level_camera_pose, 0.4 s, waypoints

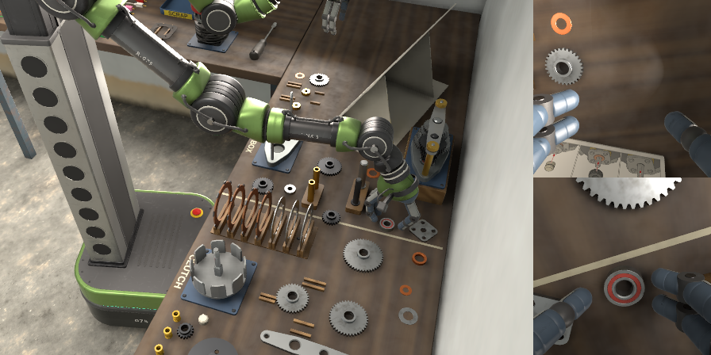R 278 1013 830, -2 100 1, -86 -2 51, 47, tips 0 -33 146, 12 31 147, -12 31 147. L 201 886 1493, 0 100 0, 50 0 87, 67, tips 0 43 145, 12 -42 147, -12 -42 147. Base. Camera 1863, -1 72 69, 100 1 0
R570753458498600501414498551047t500500500i500500500m500500500 L550721623500600500550500587067t500500500i500500500m500500500 B500500500

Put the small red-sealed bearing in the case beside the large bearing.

R569756457498600501414498551047t500501500i500499500m500499500 Lt500501500
